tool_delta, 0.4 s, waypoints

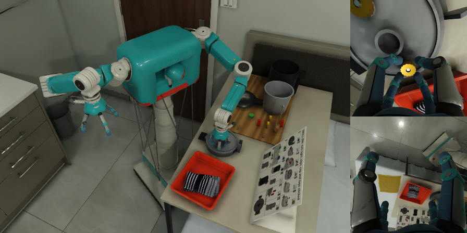R -326 789 788, 0 100 0, 81 0 59, 126, tips 0 -73 123, 72 0 123, 0 72 123, -72 0 123. L 199 1177 985, 0 100 0, 98 0 -20, 34, tips 0 24 123, 24 0 123, 0 -23 124, -23 0 123. Base. Camera 1239, -2 70 72, 100 3 0

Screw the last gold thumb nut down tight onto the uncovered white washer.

R500501500i500500500r500500500 L500500500500500402495t500496500i496500500m500505500r504500500 B500500500
